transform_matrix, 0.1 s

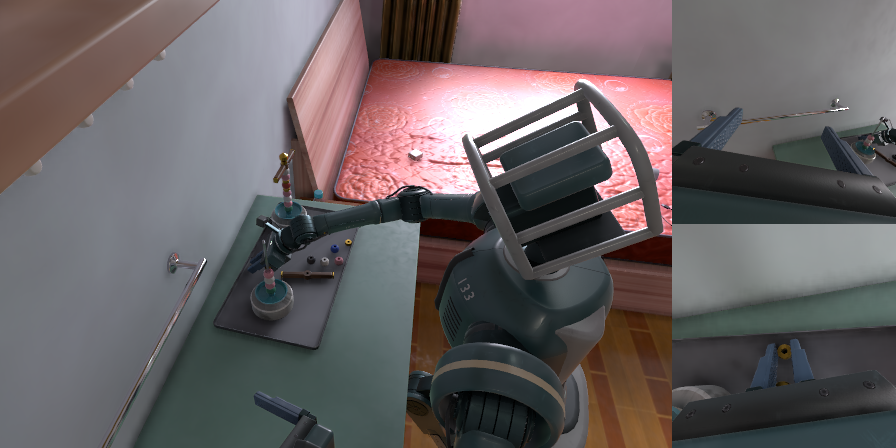R 674 -160 800, 68 19 -71, 26 -97 -1, 19. L 367 394 1157, 98 -16 -14, -19 -97 -16, 110. Base. Camera 151 594 1769, 26 -69 -68, -94 -34 0
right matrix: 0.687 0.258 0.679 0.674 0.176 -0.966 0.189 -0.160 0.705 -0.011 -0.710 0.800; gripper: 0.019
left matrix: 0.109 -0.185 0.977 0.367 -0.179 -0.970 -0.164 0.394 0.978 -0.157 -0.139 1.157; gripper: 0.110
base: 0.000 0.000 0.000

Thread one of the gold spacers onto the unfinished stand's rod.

right matrix: 0.688 0.258 0.679 0.673 0.176 -0.966 0.189 -0.160 0.704 -0.011 -0.710 0.821; gripper: 0.000
